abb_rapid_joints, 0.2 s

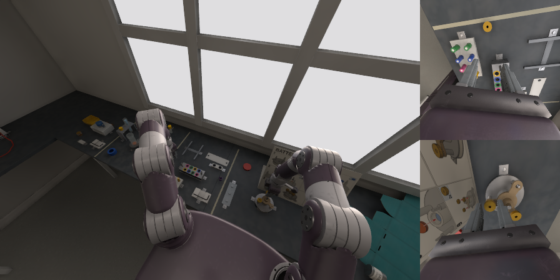R joints -8 52 27 84 0 17 -87, 460 -133 87, 0 0 -100, -100 -9 0, 33. L joints 42 49 26 76 -1 29 -149, 390 483 129, -1 -1 -100, 95 -31 -1, 50. Torso joints 903. Base. Camera 15 35 916, 60 28 -75, 42 -91 0
T_ROB_R: MoveAbsJ [-8.0,52.2,26.8,83.7,-0.5,17.3,-87.0], vmax, fine, tool0;
T_ROB_R: g_MoveTo 32.6;
T_ROB_L: MoveAbsJ [41.7,49.4,26.2,75.9,-0.6,29.1,-149.3], vmax, fine, tool0;
T_ROB_L: g_MoveTo 50.5;
Set_torso [902.7];
Set_base [0.0,0.0,0.0];

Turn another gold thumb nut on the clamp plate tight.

T_ROB_R: MoveAbsJ [-8.1,52.1,26.9,83.6,-0.7,17.3,-114.1], vmax, fine, tool0;
